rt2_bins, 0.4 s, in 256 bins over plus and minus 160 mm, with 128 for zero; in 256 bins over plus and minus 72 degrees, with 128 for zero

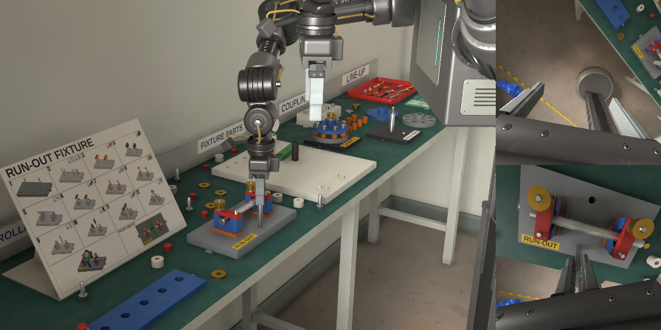R 489 -76 79, 0 0 -100, -8 -100 0, 11. L 399 330 442, 0 0 -100, 0 -100 0, 110. Base. Camera 486 1482 781, 2 -93 -37, -100 -2 0

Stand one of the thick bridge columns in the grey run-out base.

0 128 128 123 128 128 128 255 128 128 128 128 128 128 0 128 128 128
